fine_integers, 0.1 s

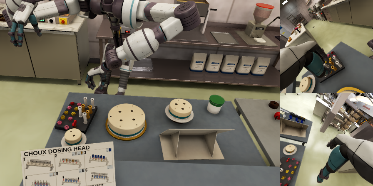R 678 -147 553, 0 0 -100, 100 0 0, 119, tips 21 -14 152, 30 130 154, 6 130 155. L 531 146 247, 0 1 -100, -13 99 1, 28, tips 21 -33 153, 30 -82 155, 6 -82 154. Base. Camera 1443 704 1021, -76 -23 -61, -35 93 8
67789,-14744,55327,-22220,-22193,-10,11900,2126,-1355,15192,2995,12957,15361,573,13025,15452,53113,14554,24680,-2123,31343,104,2816,2134,-3348,15325,2959,-8216,15484,594,-8192,15446,0,0,0

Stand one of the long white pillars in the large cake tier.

67777,-14752,55350,-22206,-22187,-34,11900,2124,-1353,15192,2996,12954,15362,572,13022,15453,52725,10920,21080,618,31441,-20,2794,2181,-3402,15359,2961,-8210,15489,595,-8221,15456,-2,0,0
